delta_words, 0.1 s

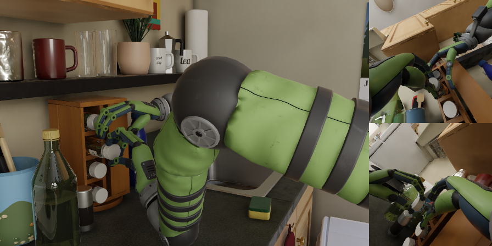R -180 197 834, -61 69 -39, -47 -71 -53, 65, tips 15 1 145, 23 81 144, 6 81 144. L -168 215 792, -75 1 66, -1 100 -2, 37, tips 15 -17 147, 23 -69 144, 6 -69 144. Camera 388, 0 17 98, 100 0 0

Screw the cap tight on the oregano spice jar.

R left 15 down 22 near 9 tipaway 0 close 8t500504501i500497500m500498500 L right 0 tipaway 0 close 15t502481501i498514496m500507498
